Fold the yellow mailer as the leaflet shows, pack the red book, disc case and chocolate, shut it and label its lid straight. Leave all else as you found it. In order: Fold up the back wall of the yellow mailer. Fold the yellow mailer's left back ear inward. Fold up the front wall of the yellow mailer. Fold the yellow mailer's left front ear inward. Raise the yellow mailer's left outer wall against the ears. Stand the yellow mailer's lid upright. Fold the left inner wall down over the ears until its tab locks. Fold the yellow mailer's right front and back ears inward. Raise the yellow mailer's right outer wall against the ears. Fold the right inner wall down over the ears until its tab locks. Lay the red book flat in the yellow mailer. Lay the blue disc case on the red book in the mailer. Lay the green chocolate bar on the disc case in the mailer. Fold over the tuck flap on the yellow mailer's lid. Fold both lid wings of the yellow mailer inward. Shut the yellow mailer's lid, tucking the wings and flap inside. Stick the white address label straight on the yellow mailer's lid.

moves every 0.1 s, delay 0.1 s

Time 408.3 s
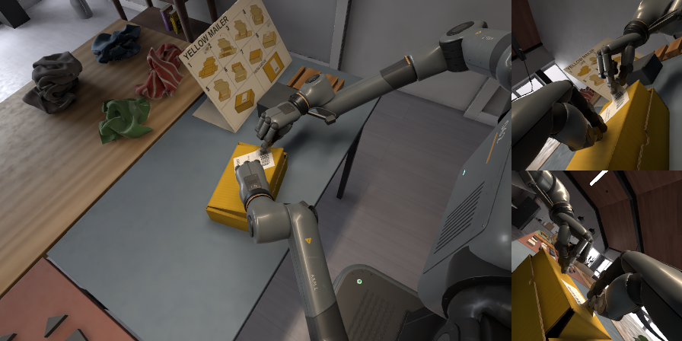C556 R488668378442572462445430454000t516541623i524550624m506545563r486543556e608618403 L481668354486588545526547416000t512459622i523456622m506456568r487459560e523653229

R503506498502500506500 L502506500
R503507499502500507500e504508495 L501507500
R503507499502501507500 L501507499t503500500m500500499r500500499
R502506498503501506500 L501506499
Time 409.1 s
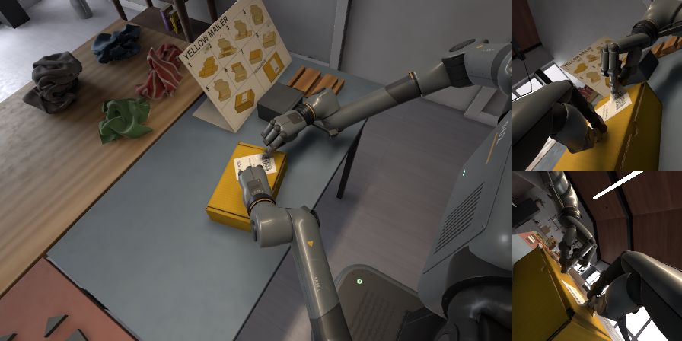C556 R490673378429562466458424449000t516541622i524550624m506545563r486543556e611626398 L482673354486588545526547416000t511460622i523457622m506456570r487459562e525653229

R501504499501500503500 L500504499
R501504499501500503500 L500504500t502501500i501493502
L500503500
L500502500
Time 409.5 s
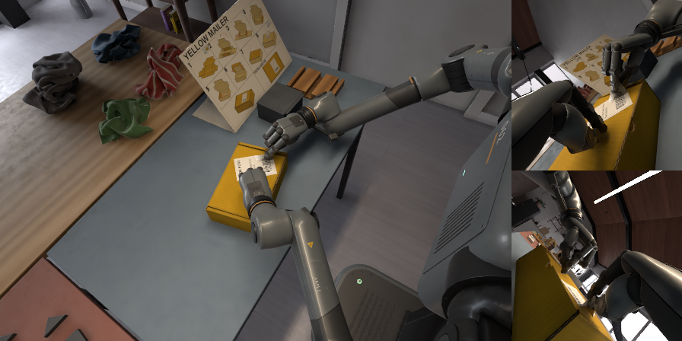C556 R491675377426559468462424448000t516541622i524550624m506545563r486543556e612628397 L482675354486588545526547416000t511460621i523456622m506456569r487459562e525654229

L500502500
Lt501501501
hold
Lt501500500i500495501
Lt501498499i500497500
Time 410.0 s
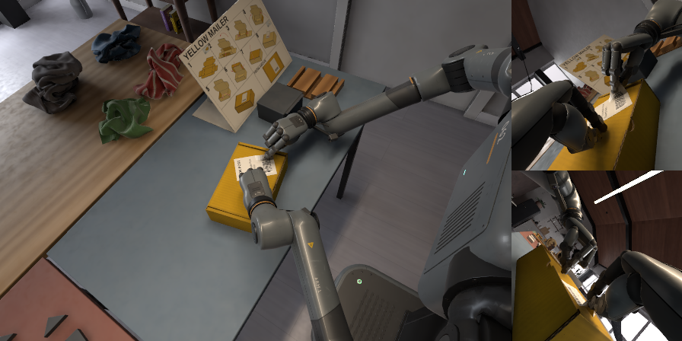C556 R491675377426559468462424447000t516541623i524550624m506545563r486543556e612628396 L482675354486588545526547416000t511460621i523456623m506456569r487459562e526654229

L500499500t501502500i501493502m500500501r500501501
L499495500t500509501i502483503m500500504r500501503
L499492500t499513501i502477504m500500506r500501505
L500492501499499499500t502511502i502480503
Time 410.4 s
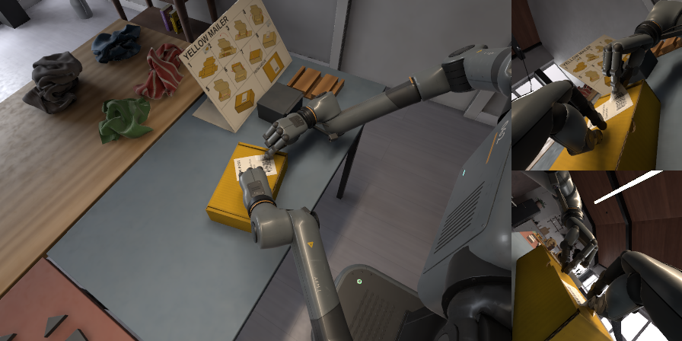C556 R491675377426559468462424448000t516541623i524550624m506545563r486543556e612628397 L482674354486588545526547416000t511464621i524447625m506456571r487460564e525654228

L499495506496495497500t503506501i501492500
L499498513492490496500
L499499516490487495500t503500501i500502499
L499499516490487495500t502499500i500501499e504503535
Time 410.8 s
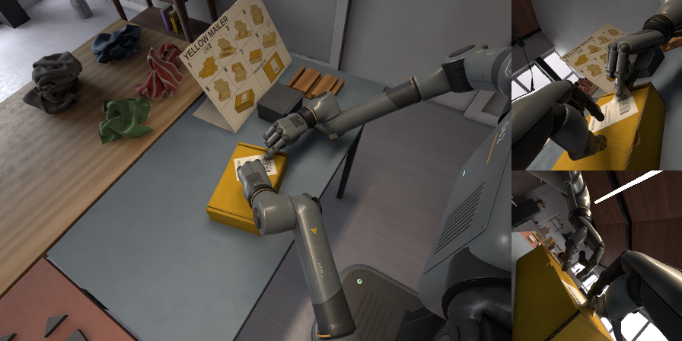C556 R491675377426559468462424447000t516541623i524550624m506545563r486543556e612628397 L482673357486592536537539415010t513472623i525435626m506456575r487460567e527655235

L498499514490487495500t502498500i500501499e492499530
L498499513490487495500e485496529
L498499514490487495500i500501500e483494530
L498500514490489496500e482492529
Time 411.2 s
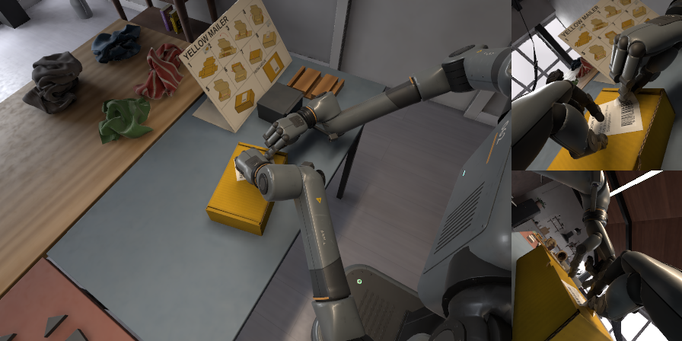C556 R491675377426559468462424447000t516541623i524550624m506545563r486543556e612628397 L481673363489598519556522420008t515471623i525436625m506456575r487460567e525655249

L499503509494493498500e486493516
L500506502t501499501i500501500e490496501
L500506499e492498496
L500505499e492498496
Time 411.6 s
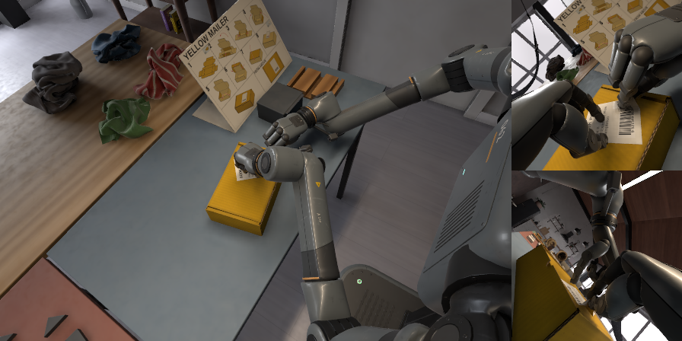C556 R491675377426559468462424448000t516541623i524550624m506545563r486543556e612628396 L481674366490599511563514424007t516470623i525437625m506456575r487460567e519653256

L500504500e491497496
L500505500e492497496
L499507500t501499500
L499508500
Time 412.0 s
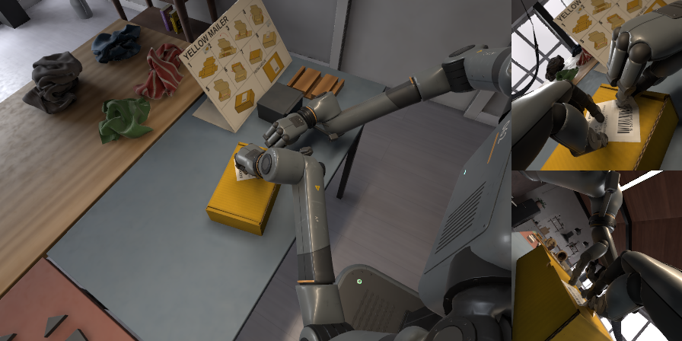C556 R491675377426559468462424447000t516541623i524550624m506545563r486543556e612628396 L481675366490599511563515424007t516470624i525438625m506456575r487460567e515651255

hold
L499508500
Lt502500500
hold
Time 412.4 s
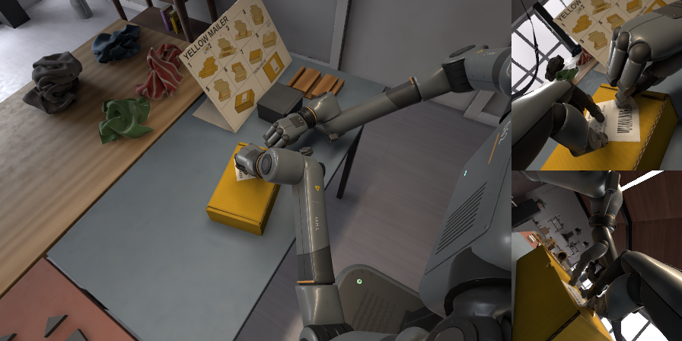C556 R491675377426559468462424447000t516541623i524550624m506545563r486543556e611628396 L481675366491599511563515424006t516470624i525438625m506456575r487460567e515651255

Rt508514495i499486494m500500501
R499500500t508523490i498477488r500499501 Lt503500500
R499499500t509529486i498472483
R498498500
R498497500t510529485
Rm500500499r500501499
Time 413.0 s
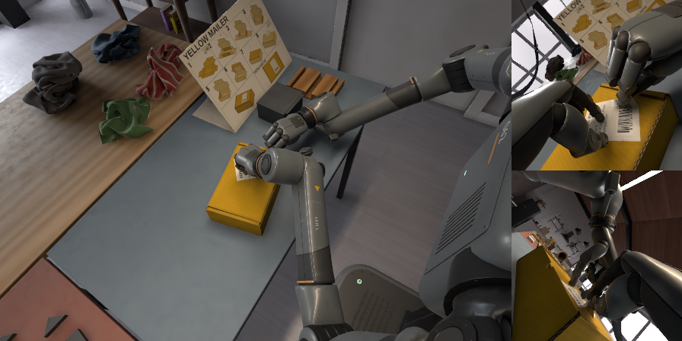C556 R491674377426559468462424447000t515541623i523547624m506545564r487542557e612628396 L481675366491599511563514424006t516470623i525438625m506456575r487460567e515651255

Lt503499501
hold
hold
R499498501
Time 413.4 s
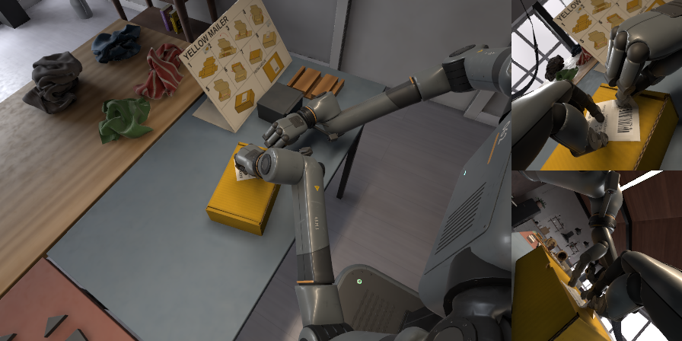C556 R490674377426559468462424447000t515541623i523547624m506545563r486543556e612628396 L481675366491599511563514424006t516470624i525438625m506456575r487460567e515651255

R499497501 Lt503499500
R499496501
R500496500 L499509500
hold
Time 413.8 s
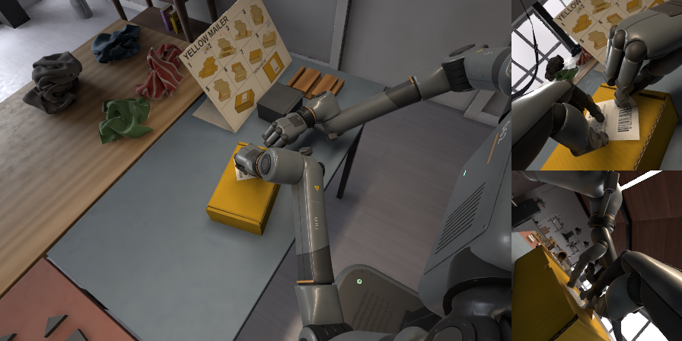C556 R490674377426559468462424447000t515540623i523547623m506545563r486543556e611628397 L481675366491599511563514424006t517469624i525438625m506456575r487460567e515651255

R500497500 L500509500
Rt511530485i498476485
hold
Lt502500500
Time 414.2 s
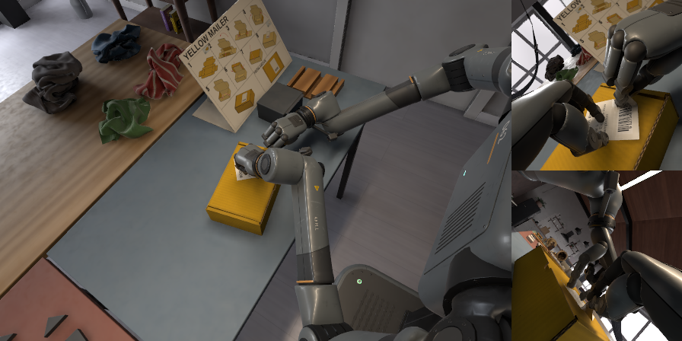C556 R490673377426559468462424447000t515541623i523547623m506545563r486543556e611628397 L481675366491599511563514424006t517469624i525438625m506456575r487460567e515651255

R501497500 L500509500500500500500
R501496500
R500495500t506529486i498475484
R500494500
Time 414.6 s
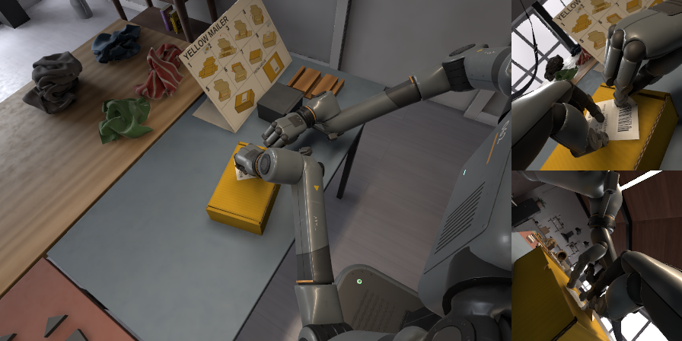C556 R490673377426559468462424447000t515540623i523546623m506545563r486543556e612628397 L481675366491599511563514424006t517469623i525438625m506456575r487460567e515651255

hold
hold
Lt499503501
hold
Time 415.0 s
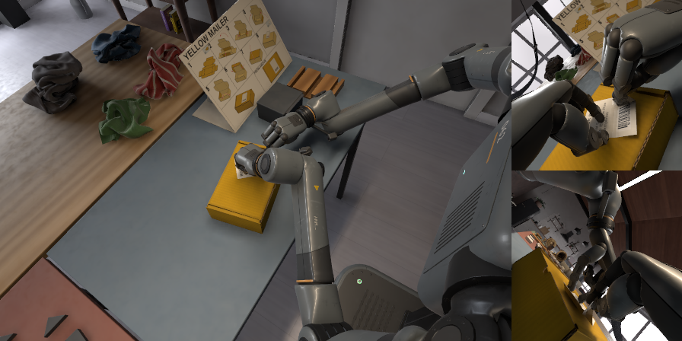C556 R490672376426559468462424448000t511541622i523542621m506545563r486543556e612627397 L481675366491599511563514424004t519467623i525438625m506456575r487460567e515651255

Lt498504502
R501499501
R501500501 Lt497505502
R501501502 L499509498
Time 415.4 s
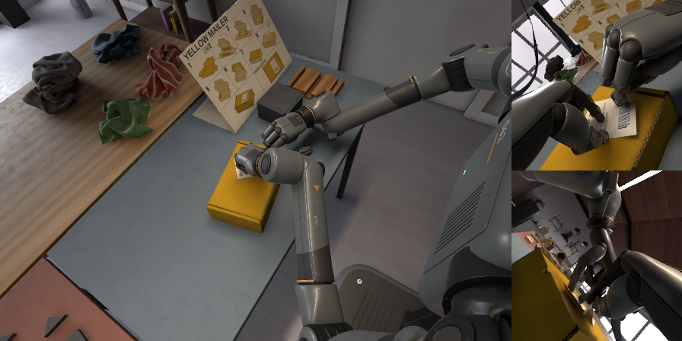C556 R490673376426559468462423448000t510543622i523541621m506545563r486543556e612628397 L481675366491599511563514424003t519467623i525438625m506456575r487460567e515651255

R501502502 Lt497507501
L498507498t497507501
Rt510523489i498481488 L498505498t497508501
L498503499t496509501
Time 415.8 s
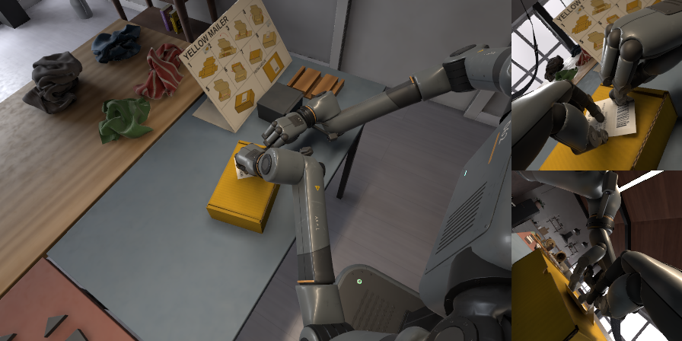C556 R490672376425558468463423448000t510546620i523541621m506545563r486543556e612628397 L481675366491599511563515424003t518466623i525438625m506456575r487460567e515651255

L498500498t496509501
L499496498t497508501
L500493497
L500493488t501499500
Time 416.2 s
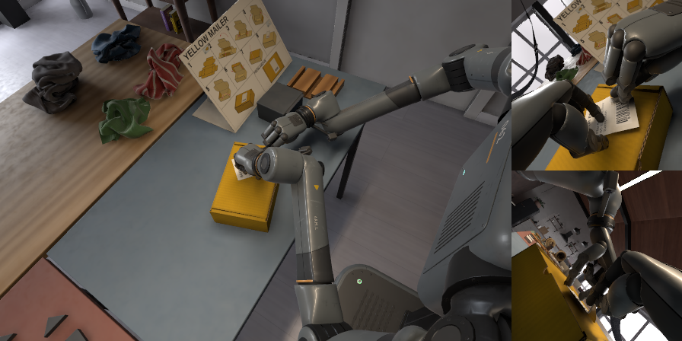C556 R490673377426559468462423448000t509549619i523539620m506545563r486543556e612628397 L481674366491599511563514424011t515475624i525438625m506456575r487460567e515651255

R500501499500499500500 L499497477t502495499
L499499472
L499501473
L499504484t501498500
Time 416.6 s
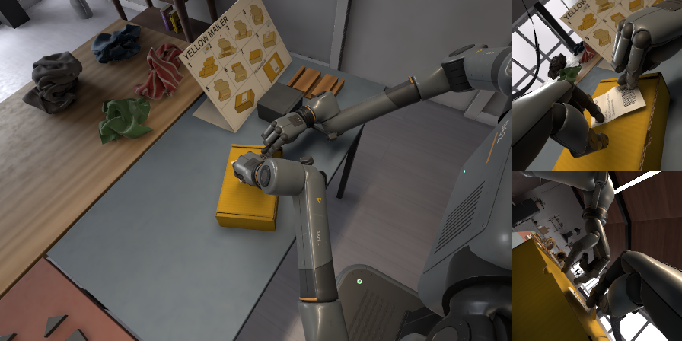C556 R490673377426559468462424448000t510550619i523536618m506546563r486543556e612628397 L480673356491599511563514424007t516471624i525438625m506456575r487460567e516652247

Rt510520491i499486490 L500507496
L500507500
L500505500
L500504500
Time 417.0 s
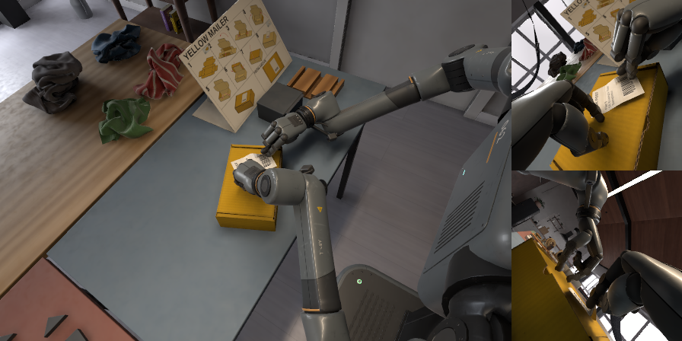C556 R490673377426559468462424448000t510551619i522534618m506546563r486543556e612628397 L480675353491599511563514424006t517470624i525438625m506456575r487460567e517653243

L500505500
L500507500
L499508501t500501500
hold
hold
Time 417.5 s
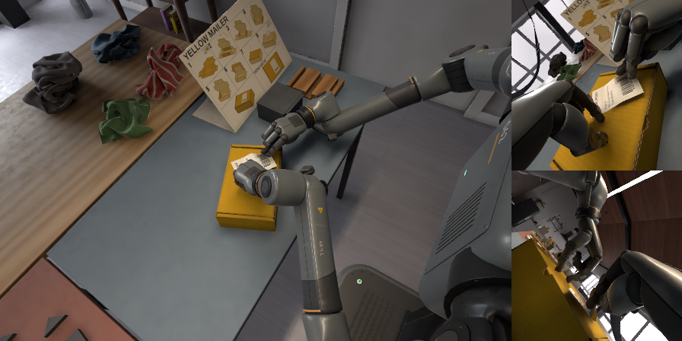C556 R490673376425559468462424448000t510552619i522533617m506547563r486543556e611628396 L480675353491599511563515424005t517469623i525438625m506456575r487460567e517653243

R499499501
R497497501
R496496501t510518491 Lt500501501
R496497501t506489505i501519509m500497503r500499502
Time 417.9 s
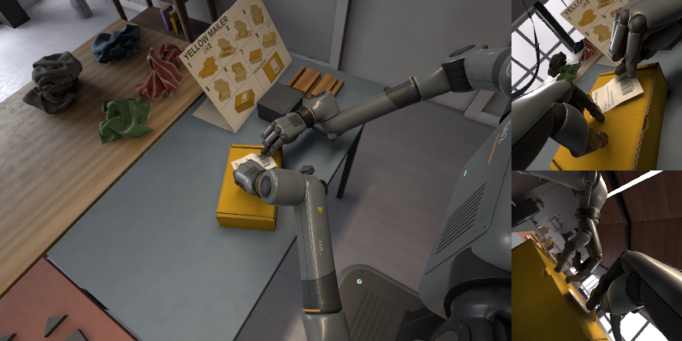C556 R489672376425558468462423448000t510553619i522531616m506547563r486543556e611628397 L480675353491599511563514424006t517469623i525438625m506456575r487460567e517653243

R496497500m500497506r500498505 L499508500t501502501
R496497500t509519490i499489492
R497499501t508521489i499484490m500499501r500500501
Ri498478486m500500497r500501498
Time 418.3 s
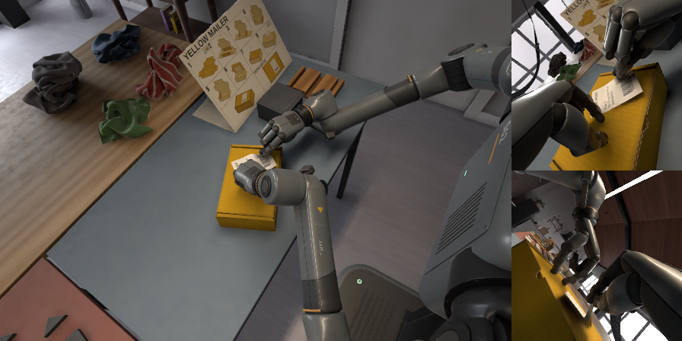C556 R488670376426558468463423448000t513548621i523543622m506544568r487541560e610627397 L480675353491599511563514424005t516469623i525438625m506456575r487460567e517653243

Rt504490504i501511504m500500498
Rt504490504i501510504m500499502r500499502
Rt505504499i500498499r500499502 Lt501503501
Rt505508498i499495498m500499499r500499500
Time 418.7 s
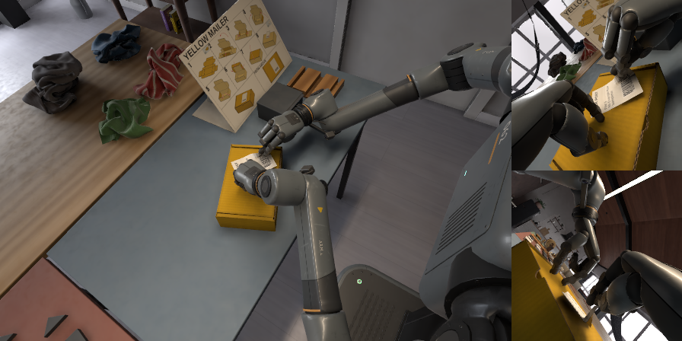C556 R488670376426559467463424447000t513550620i523541621m506545567r487542559e610627397 L480675353491599511563515424005t516469623i525438625m506456575r487460567e517653243

R498501502t506511496i500492496m500500497r500501498
Rt506512495i499491495r500501497
Rt505492503i501510504m500499499r500501500
Rt506512495i499492495m500499500r500500501
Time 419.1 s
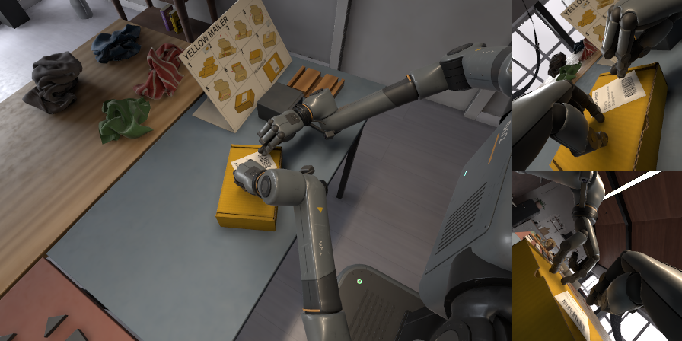C556 R487670376426559468463424447000t512550620i523540620m506545567r487542559e610627397 L480675353491599511563515424005t516469623i525438625m506456575r487460567e517653243

Rt507516493i499487492r500500501 Lt502504501
Rt507516493i499487493m500500497r500500498
Rt506509497i500495497m500500497
Rt504501501i500503501m500500497r500501498
R499501501t503491504i501512503m500499498r500501500
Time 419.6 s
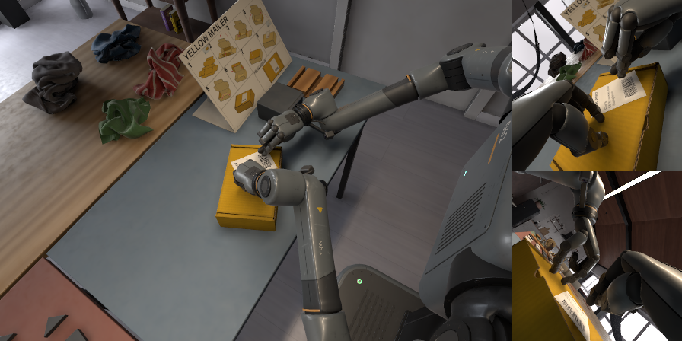C556 R487670376426559467463424447000t512551620i523540621m506546566r487542558e610627397 L480675353491599511563515424006t517469623i525438625m506456575r487460567e517653243

Rt504495503i501508502m500498502r500499503
Rt503496502m500498504r500498505
Rt503497501
Rt502497501m500499502
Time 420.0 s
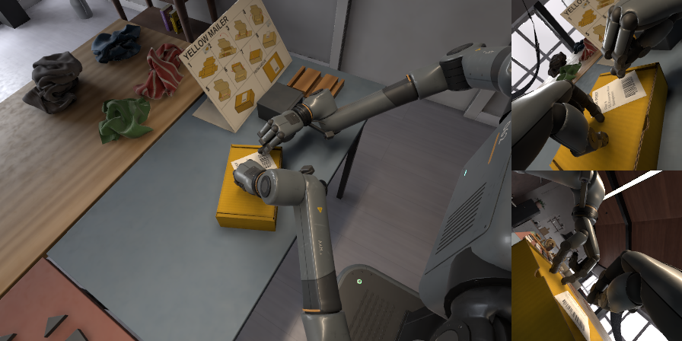C556 R487671376426559467463424447000t512549622i523542620m506545567r487542560e610627397 L480675353491599511563515424006t517469623i525438625m506456575r487460567e517653243

R499500501 Lt501504501
R498499501r500500499
R498498501t501496501
R498498501
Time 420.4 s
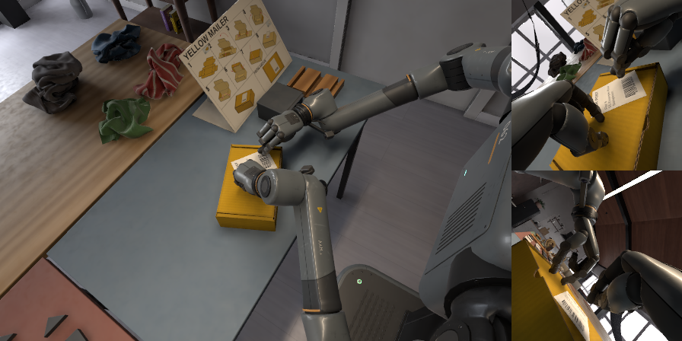C556 R487670376426559467463424447000t512549622i523542620m506545568r487541562e610627397 L480675353491599511563515424006t517469623i525438625m506456575r487460567e517653243

R498499501t500496501i500506503
R498499501
hold
Rt500496501
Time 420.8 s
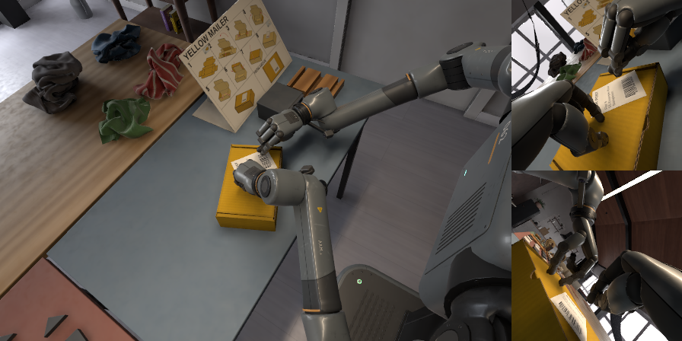C556 R487669376426559467463424447000t511549621i523543620m506545567r487541561e610627398 L480675353491599511563515424006t517469623i525438625m506456575r487460567e517653243

Rt499496501
Ri501506503 Lt501505501
hold
R499500501t499496501
R499499501
R499498501
R499498501
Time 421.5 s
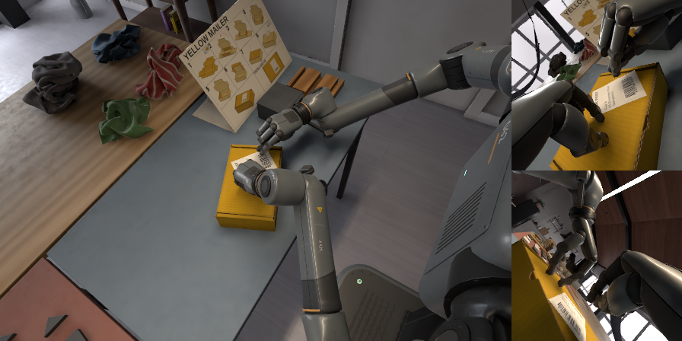C556 R487669376426559467463424447000t510547621i523545622m506544568r487541561e610627398 L480675353491599511563515424006t517470623i525438625m506456575r487460567e517653243

R499498501 Lt501504502
R498499500i500503501
R498500500
hold
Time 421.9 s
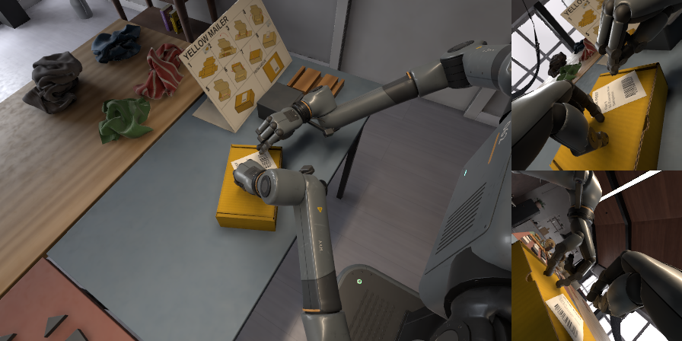C556 R487668376426559468463424447000t510546622i523546622m506544569r487541561e610626398 L480675353491599511563515424006t517469624i525438625m506456575r487460567e517653243

hold
R503499504t498497501i500504502r500500501 L500507500t500505501
R507498506t499488502i501513503m500500502r500500503 L500505500
R508498506t498480502i502521503m500499504r500499505 L500504500t500506500
